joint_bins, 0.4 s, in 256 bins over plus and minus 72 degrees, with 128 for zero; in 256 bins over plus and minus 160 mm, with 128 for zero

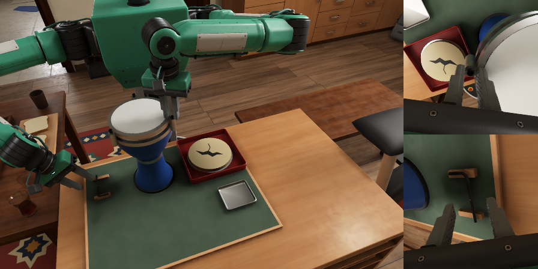R joints 94 68 -111 112 -67 56 27, 498 -259 70, -4 51 -86, 8 -86 -51, 43. L joints 104 22 -83 100 -75 100 -126, 523 44 296, -1 0 -100, -43 -90 0, 17. Torso joints 563. Base. Camera 1113 7 753, -72 14 -68, 23 97 -4

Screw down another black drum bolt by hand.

128 128 128 128 128 128 128 99 134 128 122 128 132 124 201 39 129 128 128 128
